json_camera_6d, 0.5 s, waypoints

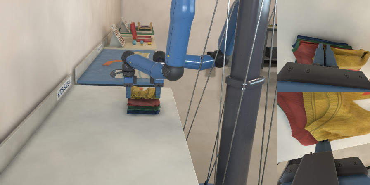R 107 18 1625, -2 91 42, 0 -42 91, 3. L -59 16 1627, -2 91 42, 0 -42 91, 9. Base. Camera 605, 2 -95 -31
{"right": {"position": [0.107, 0.018, 1.625], "rotation": [-1.000, -0.020, -0.005, 0.003, -0.423, 0.906], "gripper": 0.003}, "left": {"position": [-0.059, 0.016, 1.627], "rotation": [-1.000, -0.019, -0.011, -0.002, -0.423, 0.906], "gripper": 0.009}, "base": [0.000, 0.000, 0.000]}

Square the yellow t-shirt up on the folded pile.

{"right": {"position": [0.107, 0.017, 1.626], "rotation": [-1.000, -0.010, 0.001, 0.005, -0.423, 0.906], "gripper": 0.000}, "left": {"position": [-0.058, 0.013, 1.628], "rotation": [-1.000, -0.017, -0.010, -0.002, -0.425, 0.905], "gripper": 0.009}, "base": [0.000, 0.000, 0.000]}
